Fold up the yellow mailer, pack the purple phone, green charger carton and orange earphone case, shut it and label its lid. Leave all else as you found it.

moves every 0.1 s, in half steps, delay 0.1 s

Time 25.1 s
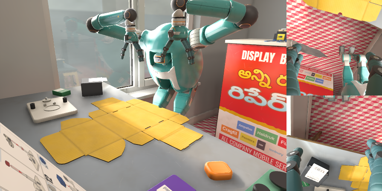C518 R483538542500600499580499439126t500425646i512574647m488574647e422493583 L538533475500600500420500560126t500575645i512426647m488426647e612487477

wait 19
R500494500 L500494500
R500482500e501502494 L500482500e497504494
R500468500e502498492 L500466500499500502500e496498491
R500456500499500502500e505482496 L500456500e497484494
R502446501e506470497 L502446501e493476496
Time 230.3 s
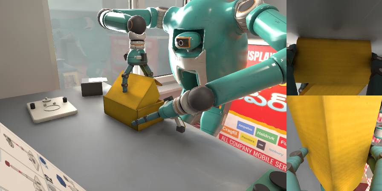C518 R494553439501599487575507566110t500436645i512564647m488563646e455487510 L506577417442553562426500432126t500578643i512422644m488418642e607514381

R498502499499498502500t500508500i500499500m500499500
R498504499t500511500 Lt500484505i500513504m500510504
R498506496496500502500t500505501i500494501m500494501
R498508496494500506500t500515503i500483503m500483503
R498508496493500508500t500526501i500473502m500473502
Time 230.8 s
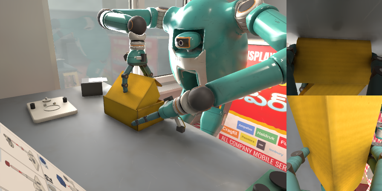C518 R493553438499599485574511566104t500441645i512562646m488562646e455487510 L506577417443553562426500432126t500578643i512423644m488419642e607514381

R498508496493498508500t500529500i500475502m500475502
R498510499494498506500t500531497i500481499m500480499
R500512500495500504500t500532496i500486498m500485498
R502512501495500504500t500533494i500486497m500484497
R503512502498498503500t500532493i500487497m500484496
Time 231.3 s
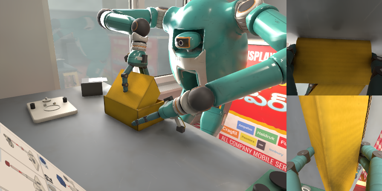C518 R491554436489596476573524564067t500455646i512539647m488540648e455487511 L506577418443553563426500433126t500577643i512422643m488418641e607514381

R503512502498498503500t500528494i500489498m500486497 Lt500486505i500514506
R505512503498498503500m500490498
R505512503499498502500
R505512503499498502500t500521496 Lt500487505i500516506m500511505
R503510502499498502500m500493499
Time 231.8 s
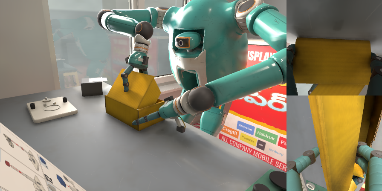C518 R489555435481593470571534562050t500465644i512531646m488532646e455488510 L507577418443553563426500433126t500576644i512421644m488418641e607514381

R503510502499498502500t500531491i500481496m500479495
R503510502499498502500i500480495m500478494
R505510503498496503500i500484496m500481495e500498500
R507512504499496502500i500491498m500488496
R507512504499498502500t500522493i500495499m500492497
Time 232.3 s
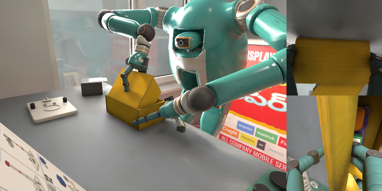C518 R488555434474589464568544559026t500476642i512518643m488519644e455488510 L507577418444553563425500434126t500576644i512420643m488417641e607514381

R507510504500498500500t500519494 Lt500489504i500518506m500513506
R507510504500496500500
R507510504499496502500t500515495i500495498m500492497
R507508504496498502500t500514496
R506508501496498502500t500519494i500487497m500484495
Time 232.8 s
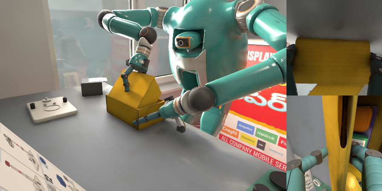C518 R487555433469586459565551557018t500482641i512517643m488518644e455489510 L507577418444553564425500434126t500576644i512421643m488417641e607514382

R504508500498498503500t500519494
R506508501498498503500t500518494m500486495
R508508502496498502500t500516495i500491498m500487496
R506504501496498502500t500513497i500492498m500488496
R505502499496498502500t500508499i500492498
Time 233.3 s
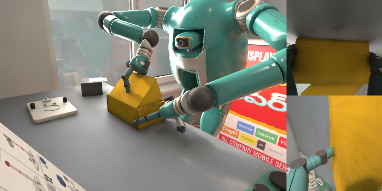C518 R485555432464581454561558554000t500494638i512509642m488508643e456490510 L507577418444553564425500434126t500576644i512421643m488418641e607514382

R504502498495498504500t500504500i500493498m500493497
R504502498494498506500t500499502i500497500m500496498 L493500496
R502502497495498504500t500496503i500501500m500499499
Rt500494503i500503501m500501500
R503500499500500500500t500495503i500504502m500502501
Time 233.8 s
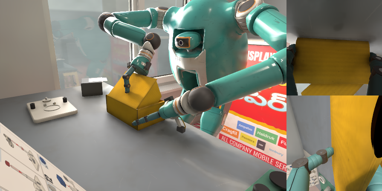C518 R485555431460577450557564552002t500490642i512509644m488510644e456492510 L507577418443553563425500433126t500577644i512422644m488418641e607514382

Rt500498502i500502502m500500501
Ri500501501m500500501
Rm500500501
Rt500501500i500501500
Rt500499500m500500499
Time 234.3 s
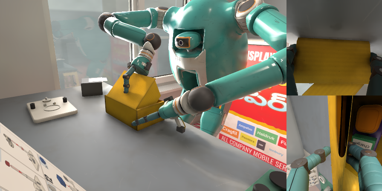C518 R485555431460577450557564552011t500485645i512513646m488514646e456492509 L506577417443553563426500433126t500578644i512423644m488419642e607514382

Rm500500499
hold
Rm500499500
Ri500500501m500499500 Li500514505m500509504
hold
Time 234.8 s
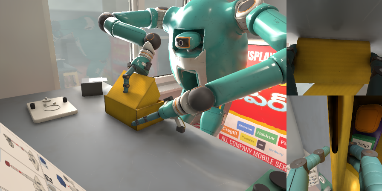C518 R485555431460577450557564552015t500483646i512515646m488516646e456492509 L506577417443553563426500433126t500578643i512423644m488420642e606514381

Rm500499500
Ri500499499
hold
Rm500499500
R502500501500502500500i500500501
R502498504502506497500t500499500i500500501m500500499
R501498505504506493500t500498500i500502500m500502500
R504500505507502492500t500497500i500503500m500503500e498488499
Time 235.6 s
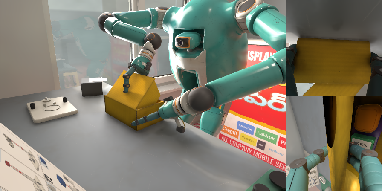C518 R486555432460578452560562551018t500482646i512516647m488517647e456492509 L506577417443553563426500433126t500578643i512423644m488420642e606514382

R502500504506500494500t500497500i500504500m500504500
R501500503505500496500t500493500i500509500m500508500
R501500503506500494500t500484499i500518499m500517499
R502500504506502494500t500477498i500527497m500527498
R503500502506502494500t500475499i500534496m500535497
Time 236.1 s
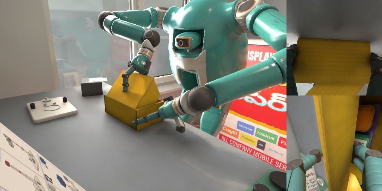C518 R486555433464582456563556553046t500468646i512531647m488531647e456490509 L506577417443553563426500433126t500578643i512423644m488420642e606514381

R505502503507500492500t500477500i500537495m500538495
R505502503508500491500i500522497m500516499
R502500504507500492500i500504501m500500501
R502500504507500492500i500493503m500492503
R502500504504500493500i500491503m500492503
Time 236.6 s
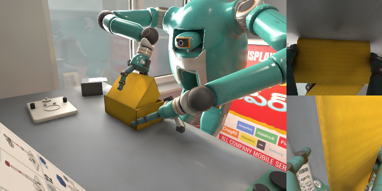C518 R488556434470587462567548556106t500442646i512566644m488564645e455489510 L506577417443553563426500433126t500578643i512423644m488420642e606514381

R505500503504500493500m500494502
R505500503507500492500m500495501
R505500503507500492500
R504498505507500492500
R504498505507500492500
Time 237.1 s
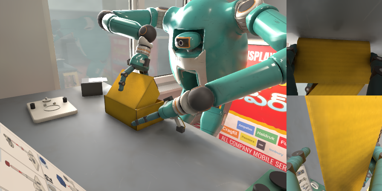C518 R489556435476591466570540559100t500441646i512559646m488557647e455489510 L506577417443553563426500433126t500578643i512423644m488420642e606514381

R503498502507500492500
R503498502507500492500m500499500
R504498505507500492500
R504498505507500492500
R502498504507500492500m500501500
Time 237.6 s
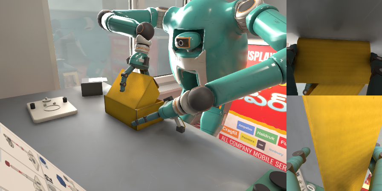C518 R491555436483595472573531561100t500441646i512559646m488556647e455488510 L506577417443553563426500433126t500578643i512423644m488420642e606514381

R503496502507500492500
R504496505507500492500
R504498505507500492500
R504498505508500491500
R505496503508500491500m500501500
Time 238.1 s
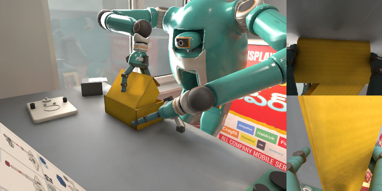C518 R492554437490597478575522563100t500441646i512559646m488558647e455488510 L506577417443553563426500433126t500578643i512423644m488420642e606514381

R505494503508500491500 Lt500486505m500508504
R503496502506500494500e501492498
R502498501502500497500
R506494506499500502500
R514488513492500509500t500501500
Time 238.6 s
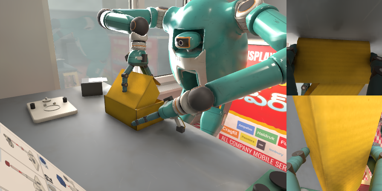C518 R493553438496598483576514564101t500440645i512559646m488558647e455487510 L506577417443553563426500433126t500578643i512423644m488419642e606514382

R520480517487500514500
R522480518487500514500t500502500
R519478516
R515472514505500496500
R509464508508500491500
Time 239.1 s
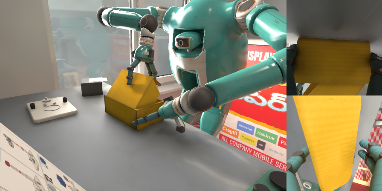C518 R498548442487596475574526562101t500441645i512559646m488558647e455483511 L506577417443553563426500433126t500578643i512423644m488419642e606514382

R503460502
R494462494504502498500t500499500
R483466485507502492500
R474474478509500489500
R467486474509500489500
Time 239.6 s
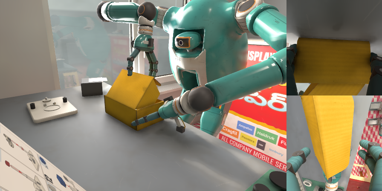C518 R496538441494598481576517563101t500441645i512559646m488558647e455478511 L506577417443553563426500433126t500578643i512423644m488419642e606514382

R475494479507500492500
R489500491
R497500498
hold
Rt500501500i500498500
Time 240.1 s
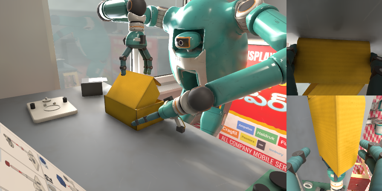C518 R492536438499599485576511564101t500441645i512559646m488558647e455479511 L506577417443553563426500433126t500578643i512423644m488419642e606514381

R500502500t500509500i500490500m500492500
R502504501499500502500t500512500i500487500m500489500
R502504501i500487500m500489500
R502504501499500502500t500506500i500494500m500496500
R501506503499500502500t500504500i500496500m500496500
R501506503499500502500t500496500m500499500
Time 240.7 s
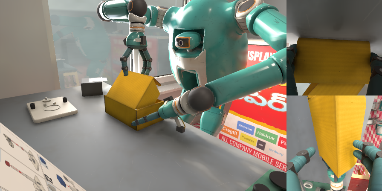C518 R493537438497599484576512564076t500453646i512545646m488547647e455479511 L506577417443553563426500433126t500578643i512423644m488419642e606514381

R501504503t500503500i500492500m500492499
R502504501499500502500t500501500i500499500m500497500
R502506501t500505500i500497500m500497500
R501506503t500514499i500492500m500490500e499494502 Li500515505m500508503
R501510503t500501500i500503500m500501500
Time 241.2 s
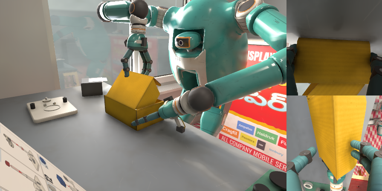C518 R493539439496599483576514564068t500456646i512540646m488542647e455479511 L506577417443553563426500433126t500578643i512423644m488419642e606514381

R500520500m500503500
R501528498m500505500
R500530500t500498500i500504500
R497528498
R494526494
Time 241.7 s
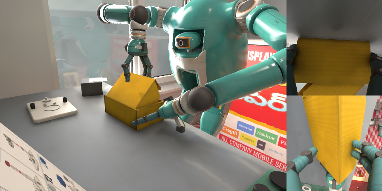C518 R493545439496599484576513564070t500456646i512544646m488543647e455482511 L506577417443553563426500433126t500578643i512423644m488420642e606514381

R489524491
R484522488499500502500i500499501
R485514489
Ri500498501m500498500
Ri500497500m500497500
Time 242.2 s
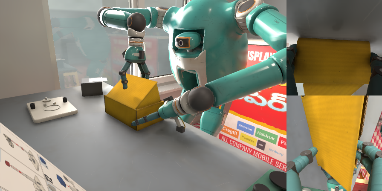C518 R490550436496599484576514563072t500456646i512546647m488545646e455485510 L506577417443553563426500433126t500578643i512423644m488420642e606514381

hold
Ri500496500m500496500
R502508497
R508518498i500496500
R510524499
R510526503
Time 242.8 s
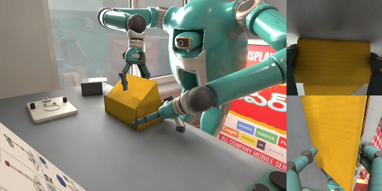C518 R491552436496598483576514563069t500456646i512543647m488543646e456487509 L506577417443553563426500433126t500578643i512423644m488420642e606514381

R508528507496500502500i500498499
R509528508493498508500 Lt500485505m500506503
R508524507494498506500
Ri500499500
Rm500500501
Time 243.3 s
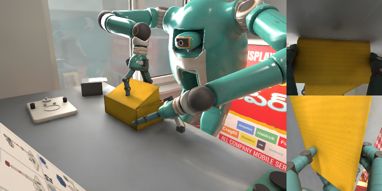C518 R493558437492597479575520563070t500455645i512542646m488542646e455490510 L506577417443553563426500433126t500578643i512423644m488419642e606514381

Ri500499500
Ri500499500
Ri500499500
R500498507510502499500t500502500i500500501m500500499
R499488518521502496500
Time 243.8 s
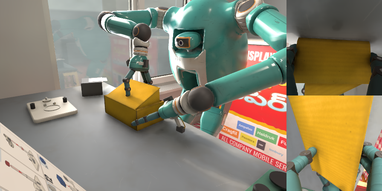C518 R493558438492598480575520563070t500455645i512543646m488543647e456489509 L506577417443553563426500433126t500578643i512423644m488419642e606514381

R502482524523502497500i500499500
R508482526516502500500
R516484523505500503500t500502501i500499500
R524488523496500507500
R525488524494500510500i500501500
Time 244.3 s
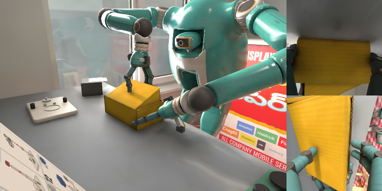C518 R495554444491599492576512564069t500456646i512542647m488543646e456486508 L506577417443553563426500433126t500578643i512423644m488419642e606514381

R526490522494500510500
R526498520t500500499e502492497
R523512520497500501500e502500497
R520522517501500498500 Le497494498
R517530515505500496500
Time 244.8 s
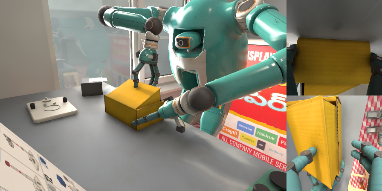C518 R502554450485598487575520563071t500455645i512543647m488543646e457485507 L506577417443553563426500433126t500578643i512423644m488419642e606513381

R511532509507500492500
R508536507508500491500
R504526505t500503500
R502516501
R502510501t500504500
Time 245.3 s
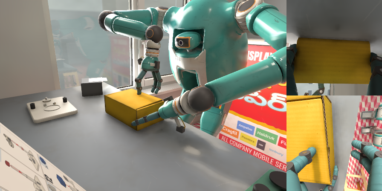C518 R504562452490599492576513564072t500454645i512543647m488543646e457490507 L506577417443553563426500433126t500578643i512423644m488419642e606513381

R502510501t500505500
Rt500505501
hold
Rt500505501
Rt500505500
hold
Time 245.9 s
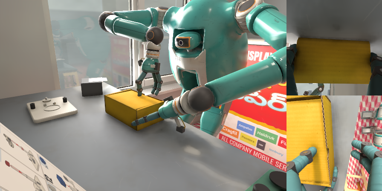C518 R504563452489599491576514564070t500455646i512543647m488543646e457491507 L506577417443553563426500433126t500578643i512423644m488419642e606513381

Rt500505500
hold
R499506502
R499508502t500505500
R500510500
hold
R501512503
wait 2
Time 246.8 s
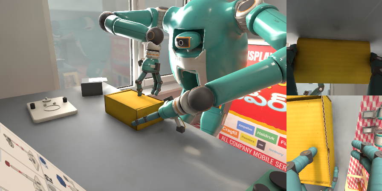C518 R504563451489599490576515564070t500456645i512543647m488543646e457491507 L506577417443553563426500433126t500578643i512423644m488419642e606513381

R488472509t500506500i500499500m500498500 Lt500487505m500506503
R474436517t500511500i500490500m500490500 Lt500494502i500506502m500503501
R455420522502500497500t500512500i500488500m500488500 Lt500501500i500499500m500499500
R444430532t500512500i500488500m500488500 L501500498t500502499i500498499m500498499
R437436537t500510500i500488500m500488500 L507494492t500503498i500497498m500497498
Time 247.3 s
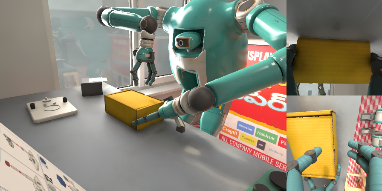C518 R496548457491599492576513564046t500469646i512533647m488532646e452482517 L506577417443553563426500433126t500580643i512421644m488417641e606513381

R434438538t500504499i500496499m500497500 L515486483t500503497i500497497m500497497
R437440537t500513496i500489497m500490498 L522470474498500496500t500511492i500490493m500490493
R442444536t500502500i500498500m500499500 L528454468491500492500t500512491i500488492m500489493
R464464523t500509498i500492499m500492499 L526434467480502483500m500493496
Rt500496502i500500501m500500501 L522422474469504473500t500505497m500498499
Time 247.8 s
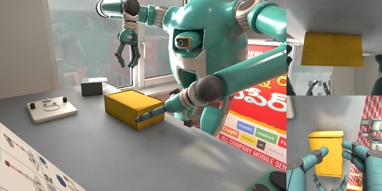C518 R481534466491599491575513564026t500480644i512523646m488523646e448472535 L512567410447562558426499433126t500592633i512410636m488407634e611500378

R498500499 L520416474465504468500
L519416476465504468500i500498499
L519414476465504468500
L515420479468502472500
L508452486481500482500
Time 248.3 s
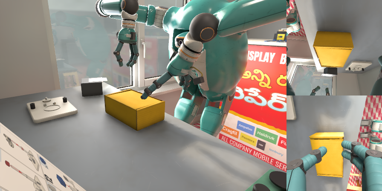C518 R480533466490599492575513564029t500476646i512522646m488523647e448472535 L518545403470589535424499435126t500594633i512407634m488407634e607473377

L503486495
hold
hold
hold
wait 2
L499502502
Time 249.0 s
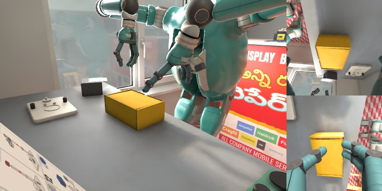C518 R480534466490599492576513564029t500476646i512522646m488523647e448472535 L518543402473591532424500435126t500594633i512407634m488407634e606472378

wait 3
Lt500499501i500501501m500501501
Lt500495504i500506504m500506504
Lt500488509i500512509m500512509
Lt500484511i500516511m500516511
Lt500486509i500514509m500514509
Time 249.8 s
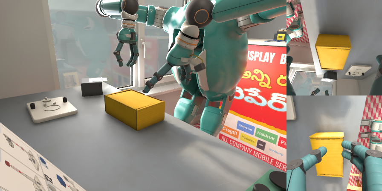C518 R480534466490599492576513564029t500476646i512522646m488523647e448472535 L518543403473591532424500435126t500586639i512414640m488414640e606472378

hold
hold
hold
Lm500501500
B496499498
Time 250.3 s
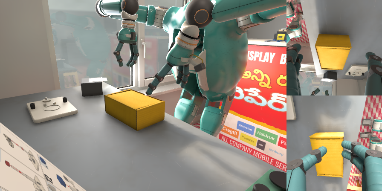C518 R480534466490599492576513564029t500476646i512522646m488523647e448472535 L518543403473591532424500435126t500575646i512426647m488426647e606472378

B486495491
L501498503 B471491482
B458487475
B450484471
B448484470
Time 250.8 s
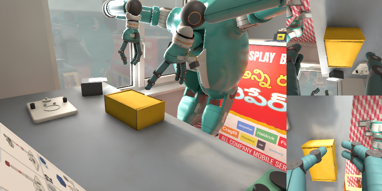C518 R487534489490599493580513559029t500476646i512522646m488523647e460472560 L520543423475591534419500441126t500575646i512426647m488426647e606472391

B454486473
B463489478
B478493486
hold
hold
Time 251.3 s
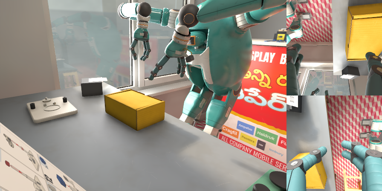C518 R495533511489599493584513553029t500476646i512522646m488523647e473472583 L524543443477591535415500447126t500575646i512426647m488426647e607472405

hold
hold
hold
hold
hold
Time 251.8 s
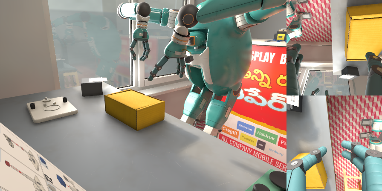C518 R494533510489599493584513553029t500476646i512522646m488523647e472472582 L523543441477591536415500447126t500575646i512426647m488426647e606472404

hold
hold
hold
hold
R505504496498500496500
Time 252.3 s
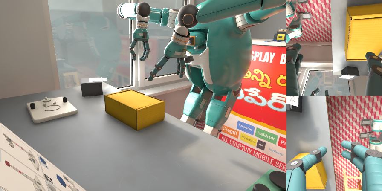C518 R494534510489599493584513553029t500476646i512522646m488523647e472472582 L523543441477591536415500447126t500575646i512426647m488426647e606472404

R511508493495498493500
R520512489493496489500
R528514484491496483500
R534516481489496480500
R542516476486496476500
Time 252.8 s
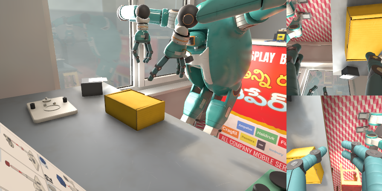C518 R501537506502599486583506555029t500476646i512522646m488523647e472477583 L523543441477591536415500447126t500575646i512426647m488426647e606472404

R548516473482496471500e499524506
R553512468477498468500
R557508466476498465500
R557502461473500463500
R557494457469504459500e502542520
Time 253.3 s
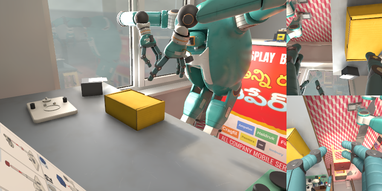C518 R516539496532589466582493557029t500476646i512522646m488523647e472486586 L523543441477591536415500447126t500575646i512426647m488426647e606472404

R554486455467506458500e503542518
R546476453462510457500e506548522
R537468452461514456500e507552525
R523458453461520456500e510552527
R508454454459526455500e513556529
